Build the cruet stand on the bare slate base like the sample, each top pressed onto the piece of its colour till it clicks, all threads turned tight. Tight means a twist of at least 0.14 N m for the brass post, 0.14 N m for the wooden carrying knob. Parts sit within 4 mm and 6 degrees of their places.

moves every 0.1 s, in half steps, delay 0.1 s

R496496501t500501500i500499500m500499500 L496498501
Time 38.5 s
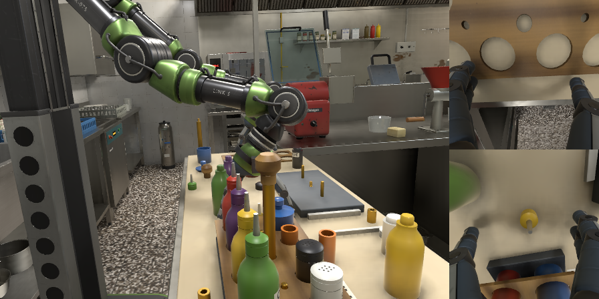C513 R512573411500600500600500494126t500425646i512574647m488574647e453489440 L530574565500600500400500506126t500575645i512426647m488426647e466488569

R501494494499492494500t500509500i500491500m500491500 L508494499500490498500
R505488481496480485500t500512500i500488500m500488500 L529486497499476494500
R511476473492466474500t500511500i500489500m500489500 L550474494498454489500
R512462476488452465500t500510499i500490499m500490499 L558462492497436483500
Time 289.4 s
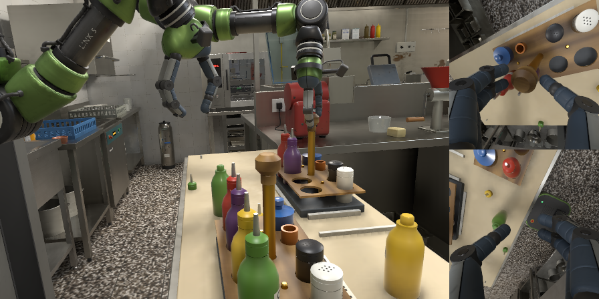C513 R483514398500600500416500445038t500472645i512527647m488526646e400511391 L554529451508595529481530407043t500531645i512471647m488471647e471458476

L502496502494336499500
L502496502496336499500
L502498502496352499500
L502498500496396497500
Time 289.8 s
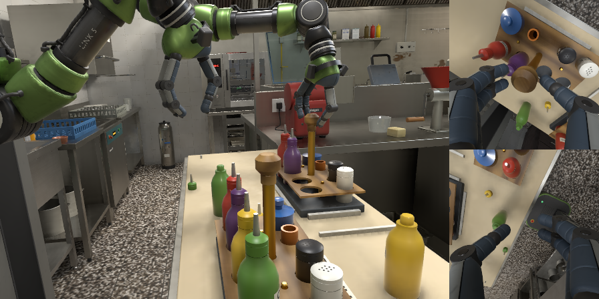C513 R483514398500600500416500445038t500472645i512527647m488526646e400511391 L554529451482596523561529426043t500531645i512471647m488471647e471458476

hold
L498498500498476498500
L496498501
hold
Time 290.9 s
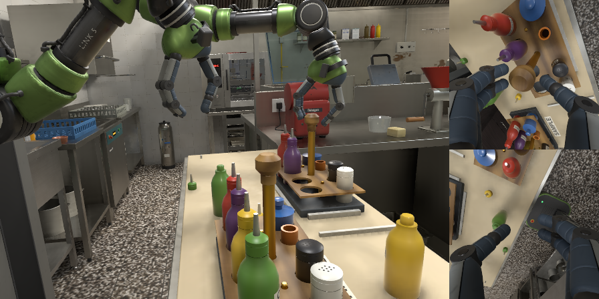C513 R483514398500600500416500445038t500472645i512527647m488526646e400511391 L554529451477596514583527451043t500531645i512471647m488471647e470459476

L493498503
hold
hold
hold
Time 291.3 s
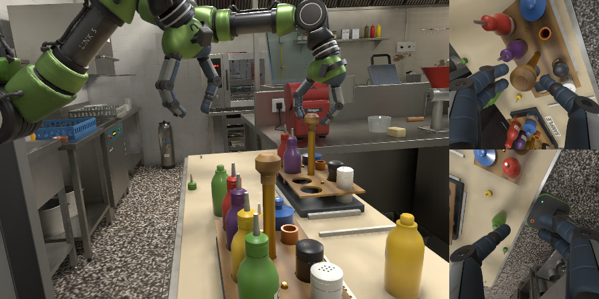C513 R483514398500600500416500445038t500472645i512527647m488526646e400511391 L554529451477596514583527451043t500531645i512471647m488471647e470460477

Lt500495500i500506500m500505500
hold
Lt500495500i500506500m500505500
Lt500495500i500506500m500505500
Lt500495500m500505500
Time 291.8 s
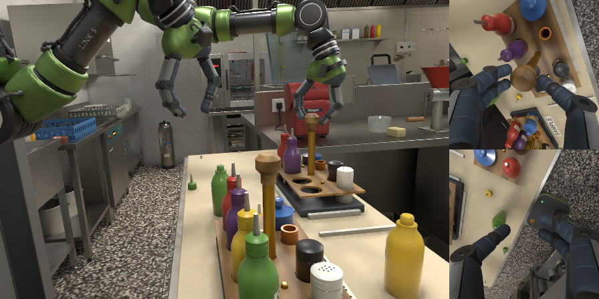C513 R483514398500600500416500445038t500472645i512527647m488526646e400511391 L554529451477596514583527451032t500526646i512477647m488476647e470460477

Lt500496499i500504499m500503499
Lt500490497i500508497m500507498
Lt500484494i500513495m500511496
L496496501500516500500
L494496501502560500500t500484495i500514496m500512497
L490496500502606500500t500489497i500510497m500508498
L488496498502640498500i500511497
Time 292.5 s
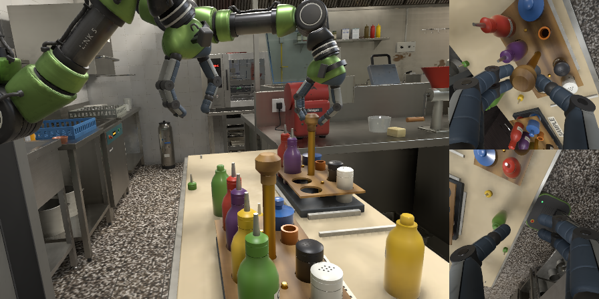C513 R483514398500600500416500445038t500472645i512527647m488526646e400511391 L554529451479596518574528439028t500524645i512478647m488478646e470459476

L488496500502656498500t500487496i500512496m500509497
L488496500502662498500t500485495i500513496m500510497
L488496502502664500500t500484495i500514496m500511497
L487496504502664500500
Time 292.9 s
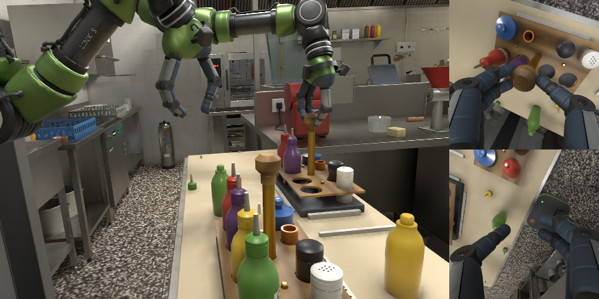C513 R483514398500600500416500445038t500472645i512527647m488526646e400511391 L553529451501596529506529405029t500524645i512478647m488478646e469461476

L487496506502664500500
L489496506502664500500i500514495m500511496
L490496509502666500500
L492496509504666501500
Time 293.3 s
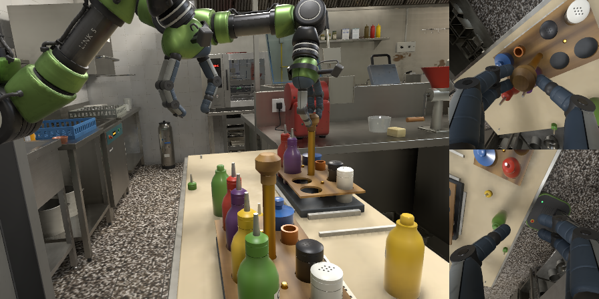C513 R483514398500600500416500445038t500472645i512527647m488526646e400511391 L553529451524595519430531436028t500524645i512478647m488478646e469461477

L492496511504664501500
L494496511504664501500
L496496510504664499500
L498496510504664499500
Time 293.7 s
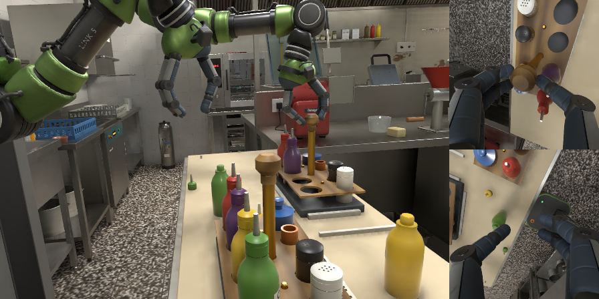C513 R483514398500600500416500445038t500472645i512527647m488526646e400511391 L553529452530595491408531525028t500524645i512478647m488478646e470460477

L499496508506664499500
L501496508507666497500
L501496506505666497500
L501496504505666497500
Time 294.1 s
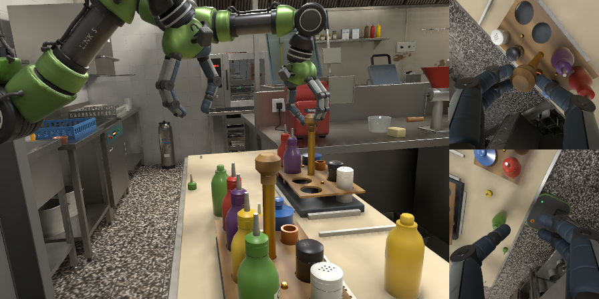C513 R483514398500600500416500445038t500472645i512527647m488526646e400511391 L553529452516595473453531582028t500524645i512478647m488478646e470460477

L502496502505666497500
L502496500505666497500
L502496498505664497500
L500496498503664496500
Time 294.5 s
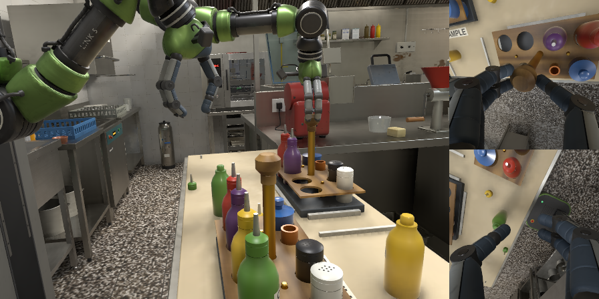C513 R483514398500600500416500445038t500472645i512527647m488526646e400511391 L554529452487595473545530584028t500524645i512478647m488478646e470459477

L501496496503664496500
L499496496501666496500
L499496496501650496500t500489497i500509497m500507498
L498496498501606496500t500497500i500502500m500501500
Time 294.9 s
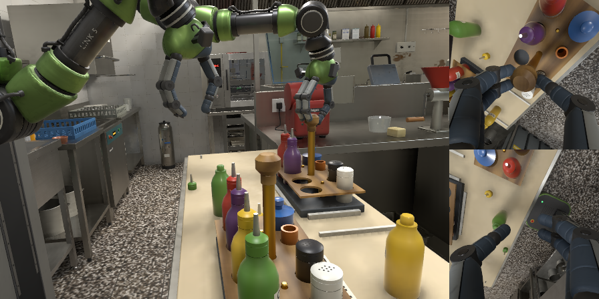C513 R483514398500600500416500445038t500472645i512527647m488526646e400511391 L554529451472596494594529520028t500524645i512479647m488479646e470459476

Lt500501500i500499500m500499500
Lt500502500i500498500m500497500
Lt500503500i500497500m500496500
Lt500505500i500493500m500494500
